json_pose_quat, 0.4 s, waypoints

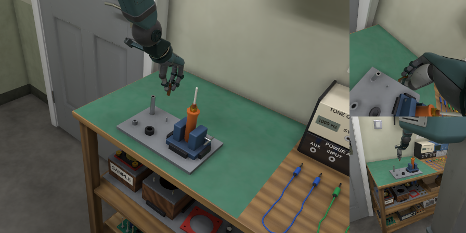R 699 0 150, 1 0 -100, 100 -3 1, 3, tips 16 37 124, 24 55 125, 7 54 125. Camera 69 -586 650, 61 54 -58, 70 -71 9
{"arm": {"position": [0.699, 0.000, 0.150], "rotation": [0.003, 0.716, 0.698, 0.004], "gripper": 0.003, "thumb": [0.016, 0.037, 0.124], "index": [0.024, 0.055, 0.125], "middle": [0.007, 0.054, 0.125]}}

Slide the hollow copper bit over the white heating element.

{"arm": {"position": [0.692, -0.028, 0.241], "rotation": [0.000, 0.721, 0.693, 0.001], "gripper": 0.000, "thumb": [0.015, 0.041, 0.122], "index": [0.023, 0.053, 0.124], "middle": [0.006, 0.052, 0.124]}}
